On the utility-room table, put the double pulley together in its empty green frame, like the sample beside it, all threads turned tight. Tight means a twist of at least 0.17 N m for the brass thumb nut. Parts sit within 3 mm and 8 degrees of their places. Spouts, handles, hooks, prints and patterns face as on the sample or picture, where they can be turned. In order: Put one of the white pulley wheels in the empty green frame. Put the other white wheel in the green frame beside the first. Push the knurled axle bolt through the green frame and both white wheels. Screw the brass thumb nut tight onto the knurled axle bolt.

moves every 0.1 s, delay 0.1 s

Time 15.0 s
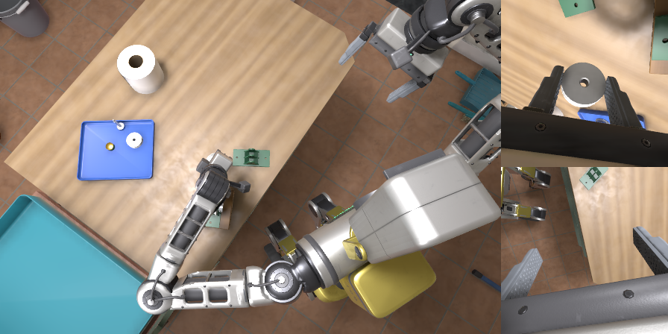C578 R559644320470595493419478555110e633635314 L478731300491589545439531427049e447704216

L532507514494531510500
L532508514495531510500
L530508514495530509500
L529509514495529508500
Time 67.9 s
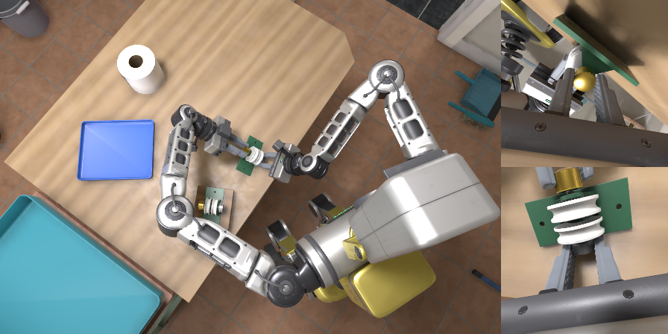C578 R511754306436573525536500593024e591693345 L500743310579554470518527595024e458694258

L500501501543528485500e498509495
L500500501543527484500
L500500501543527484500
L500500501543528484500
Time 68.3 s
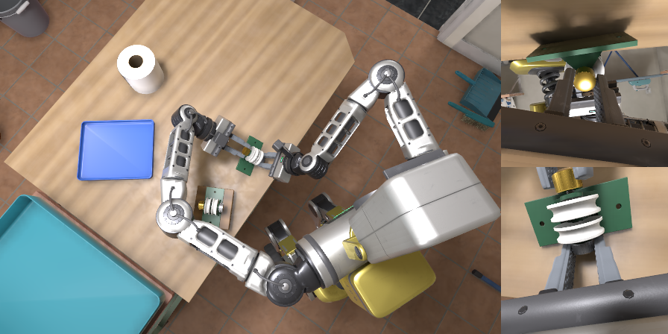C578 R511754306437574524536500593024e591693345 L500744310578554469556461573024e457699256

L501500501542528484500
L501500500542528484500
L500500500543528484500
L500500500543528484500e499508497
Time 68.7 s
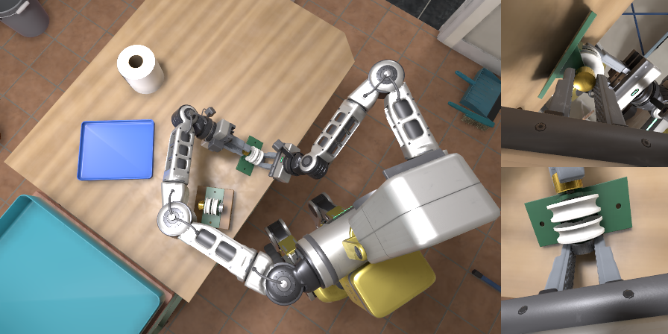C578 R511754306437574525537500593024e591693345 L500744310578554470559419506024e457704255

L501500500542528484500
L501500501542529484500
L500500501542529484500
L500500500542528484500
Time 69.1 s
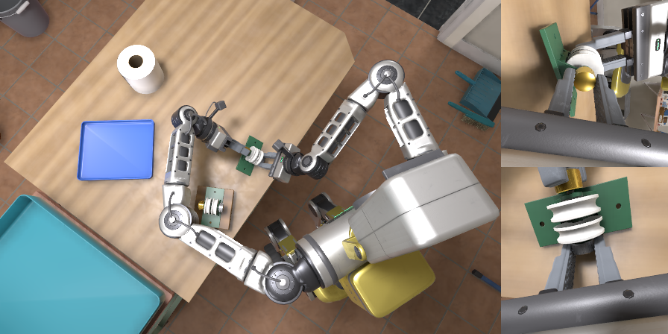C578 R511754306437573525537501593024e591693345 L500744310579554470525428435024e457709255

L500500500543528485500
L501500500543528485500
L501500500543528485500
L501500501543528484500
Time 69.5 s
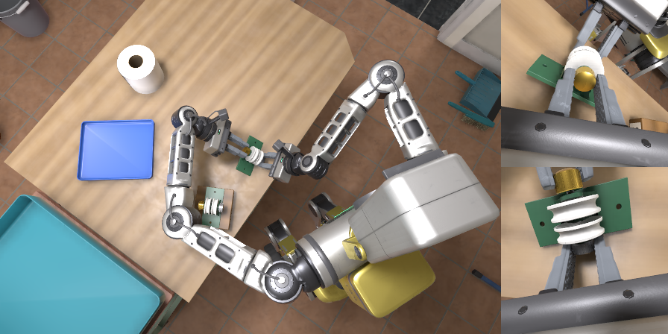C578 R511754306436573525536500593024e591693345 L500744310579554470476482405024e458714255

L500500501543528484500e502506500
L500500501543528485500
L501500500542527485500
L501500500537525486500
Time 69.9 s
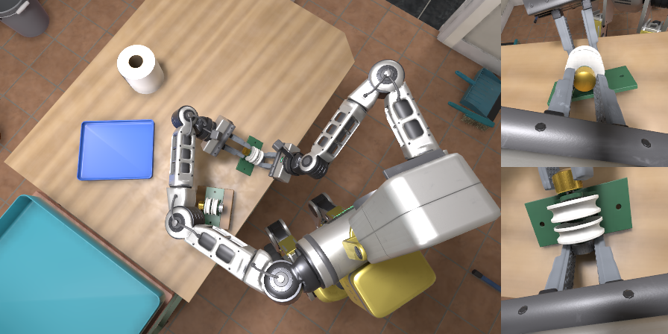C578 R511754306437573525536500593024e591693345 L500744310578554470442547433024e459717255

L500500500530520488500
L500500500518511493500
hold
hold
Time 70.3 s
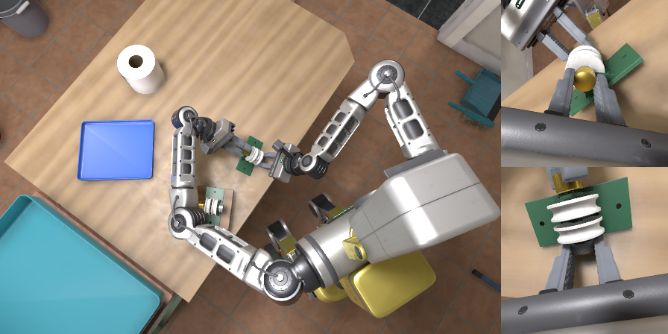C578 R511754306437574524536500593024e591693345 L500744310579554470439573470024e460720255

L500500500494496502510
L500500500486490505500
L501500500474481510500
L500499500463474513500
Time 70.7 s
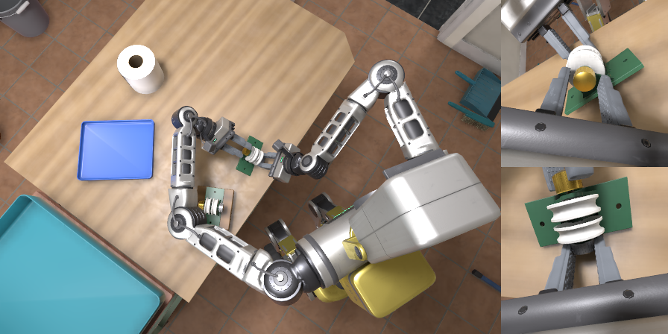C578 R511754306437574524537501593024e591693345 L500744310579554470439564453034e460719255

L500500500459472515500
L500500500458471515500
L500500500458471515500
L500500500458471515500e496487500
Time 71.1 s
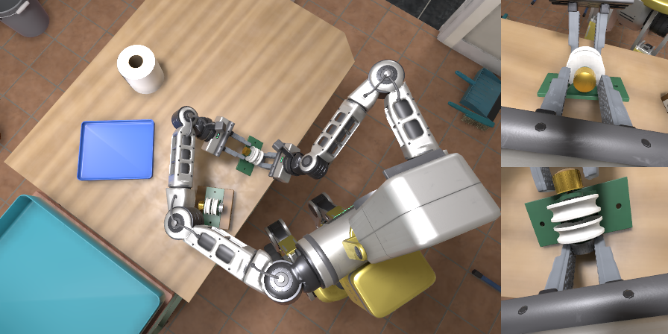C578 R511754306437574524537501593024e591693345 L500744310579554471462507408034e459716254

L500500500458471516500
L500500500458471516500
L500500500458471515500
L500500500458471515500
